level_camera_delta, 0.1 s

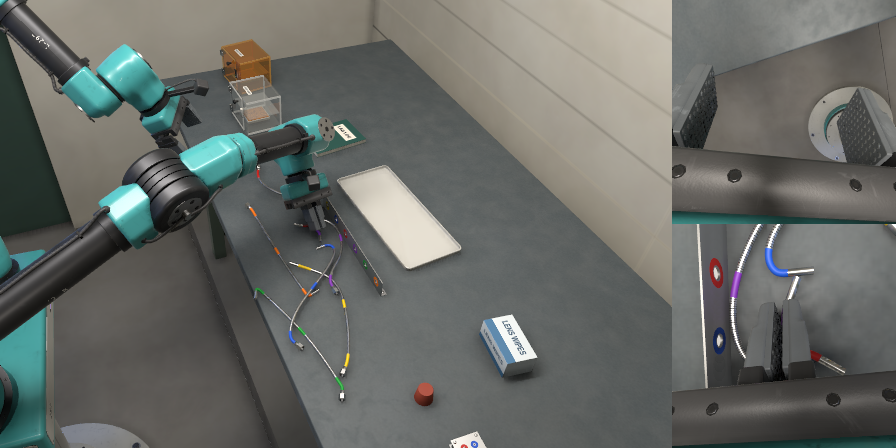R -7 924 980, 34 76 -55, -85 0 -53, 4. L -284 759 1058, 45 88 15, -5 20 -98, 94. Camera 953, 3 69 73, 100 -4 0

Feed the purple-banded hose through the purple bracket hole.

R504475477501494502496 L500500500500500500500
